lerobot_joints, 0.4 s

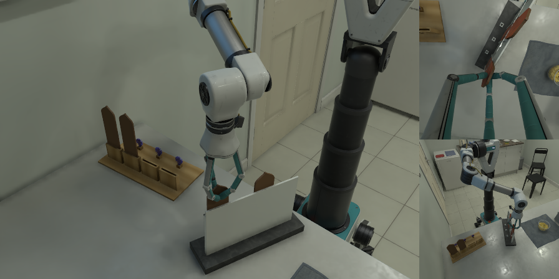R joints 90 26 -112 85 91 -68 -3, 642 -118 993, 0 0 -100, 47 88 0, 1, tips 0 -10 199, 4 3 199, -4 3 199. Torso joints 543. Base. Camera 1206 256 1682, -65 -46 -61, -57 82 -1
{"j1.pos": 89.7, "j2.pos": 25.8, "j3.pos": -112.0, "j4.pos": 84.5, "j5.pos": 91.2, "j6.pos": -68.1, "j7.pos": -3.0, "grip.pos": 0, "thumb_x.pos": 0.0, "thumb_y.pos": -10.0, "thumb_z.pos": 198.9, "index_x.pos": 4.1, "index_y.pos": 3.1, "index_z.pos": 198.6, "middle_x.pos": -4.1, "middle_y.pos": 2.9, "middle_z.pos": 199.1, "t1.pos": 542.9, "forward.pos": 0.0, "left.pos": 0.0, "turn_left.pos": 0.0}

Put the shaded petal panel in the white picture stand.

{"j1.pos": 88.4, "j2.pos": 25.4, "j3.pos": -112.6, "j4.pos": 83.8, "j5.pos": 90.2, "j6.pos": -66.7, "j7.pos": -2.9, "grip.pos": 5, "thumb_x.pos": 0.0, "thumb_y.pos": 3.4, "thumb_z.pos": 194.2, "index_x.pos": -11.7, "index_y.pos": -6.6, "index_z.pos": 191.2, "middle_x.pos": 12.7, "middle_y.pos": -7.8, "middle_z.pos": 190.6, "t1.pos": 543.1, "forward.pos": 0.1, "left.pos": 0.1, "turn_left.pos": 0.0}
